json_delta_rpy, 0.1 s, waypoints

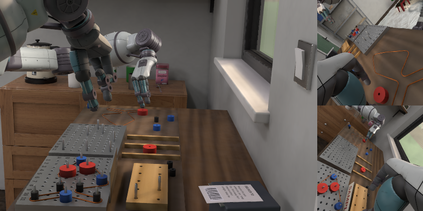R 650 -386 243, 21 -2 -98, 27 96 4, 32, tips 21 22 153, 21 95 155, 8 54 92. L 727 310 62, 19 -8 -98, 23 97 -4, 33, tips 21 -21 153, 22 -95 155, 8 -54 93. Camera 770 -1279 463, 1 97 -25, 100 0 4

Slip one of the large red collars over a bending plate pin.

{"right": {"position": {"x": 0.0, "y": 0.6, "z": -0.3}, "rotation": {"roll": 0.2, "pitch": -0.4, "yaw": 0.2}, "index": {"index_x": -0.3, "index_y": -0.5, "index_z": 0.0}, "middle": {"middle_x": 0.0, "middle_y": 0.1, "middle_z": 0.2}}, "left": {"position": {"x": -5.3, "y": -2.1, "z": -7.6}, "rotation": {"roll": 0.2, "pitch": 0.1, "yaw": -5.0}, "thumb": {"thumb_x": 0.1, "thumb_y": -0.2, "thumb_z": 0.0}, "index": {"index_x": -0.1, "index_y": 0.0, "index_z": 0.0}, "middle": {"middle_x": -0.1, "middle_y": 0.5, "middle_z": 0.3}}}
